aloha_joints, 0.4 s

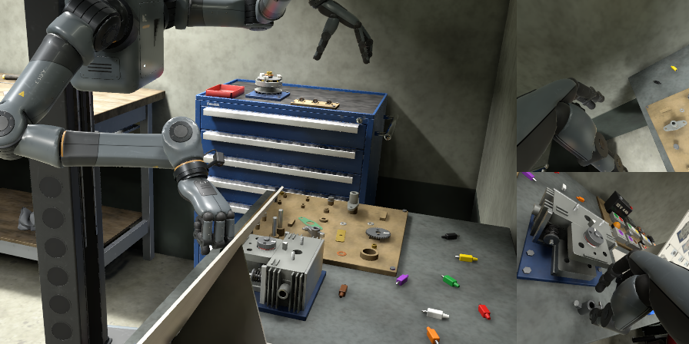R joints -31 38 2 124 -3 -73 61, 373 -489 49, -3 -13 -99, 68 -73 8, 13, tips 16 26 123, 25 67 125, 6 44 75, -13 40 67. L joints 80 39 -57 104 55 -95 74, 606 -12 363, 0 0 -100, -100 0 0, 96, tips 17 13 122, 29 -106 123, 6 -107 125, -18 -107 121. Torso joints 746. Base. Camera 523 -1417 522, -7 95 -32, 99 9 4
[1.403, 0.681, -0.990, 1.809, 0.954, -1.660, 1.284, 1.00, 0.017, 0.013, 0.122, 0.029, -0.106, 0.123, 0.006, -0.107, 0.125, -0.018, -0.107, 0.121, -0.537, 0.664, 0.038, 2.171, -0.057, -1.269, 1.072, 0.14, 0.016, 0.026, 0.123, 0.025, 0.067, 0.125, 0.006, 0.044, 0.075, -0.013, 0.040, 0.067, 0.746, 0.000, 0.000, 0.000]

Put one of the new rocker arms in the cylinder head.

[1.403, 0.680, -0.990, 1.806, 0.953, -1.659, 1.283, 1.00, 0.017, 0.013, 0.122, 0.029, -0.106, 0.123, 0.006, -0.107, 0.125, -0.018, -0.107, 0.121, -0.693, 0.740, 0.273, 2.133, 0.531, -0.897, 0.824, 0.08, 0.017, 0.028, 0.124, 0.025, 0.063, 0.125, 0.006, 0.043, 0.075, -0.013, 0.040, 0.067, 0.746, 0.000, 0.000, 0.000]
